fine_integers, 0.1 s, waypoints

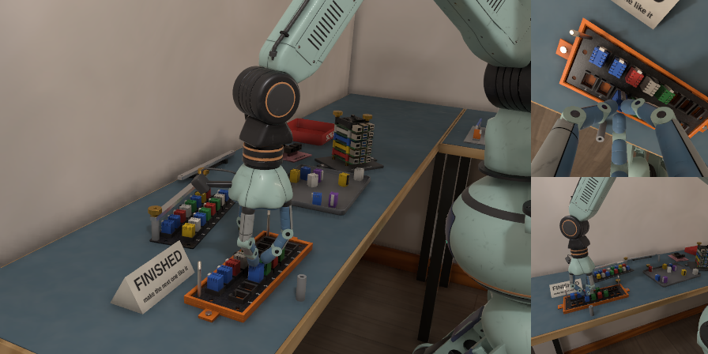R 301 410 60, 0 1 -100, 1 -100 -1, 7, tips 0 -11 147, 10 5 147, -11 6 147. Base. Camera -42 1105 465, 41 -85 -34, -89 -45 5
30088,41040,6011,-31324,-139,-51,738,0,-1144,14677,966,538,14689,-1100,609,14652,0,0,0

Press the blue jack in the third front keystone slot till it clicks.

30094,41037,5615,-31323,-136,-52,0,0,-497,14683,331,162,14699,-599,356,14656,15,26,-4
